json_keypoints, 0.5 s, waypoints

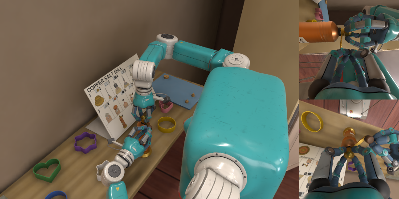R 338 -65 1025, 0 0 -100, 65 76 0, 22, tips 0 -18 123, 17 0 124, 0 18 124, -17 0 124. L 302 -5 1020, -17 -98 9, 70 -5 71, 6, tips 0 10 123, 10 0 124, 0 -10 123, -9 0 123. Base. Camera 56 627 1697, 28 -74 -62, -93 -36 1
{"right": {"points": [337.6, -64.7, 1145.0, 324.1, -81.0, 1025.0, 351.5, -48.6, 1025.0], "thumb": [0.0, -17.9, 123.4], "index": [17.5, 0.0, 124.1], "middle": [0.0, 18.0, 123.7], "ring": [-17.4, 0.0, 123.9]}, "left": {"points": [321.9, 112.9, 1008.9, 311.3, -5.7, 1029.0, 292.8, -4.3, 1010.3], "thumb": [0.0, 10.0, 122.8], "index": [10.2, 0.0, 123.6], "middle": [0.0, -9.7, 123.2], "ring": [-9.4, 0.0, 123.1]}, "base": [0.0, 0.0, 0.000]}

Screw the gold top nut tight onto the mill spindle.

{"right": {"points": [335.8, -63.0, 1144.6, 324.3, -60.1, 1024.6, 347.9, -68.0, 1024.7], "thumb": [0.0, -5.9, 117.4], "index": [1.5, 0.0, 115.1], "middle": [0.0, 1.0, 114.7], "ring": [-1.4, 0.0, 114.9]}, "left": {"points": [322.0, 112.9, 1008.9, 311.4, -5.7, 1029.0, 292.8, -4.3, 1010.2], "index": [10.1, 0.0, 123.6], "middle": [0.0, -9.9, 123.3], "ring": [-9.3, 0.0, 123.4]}}
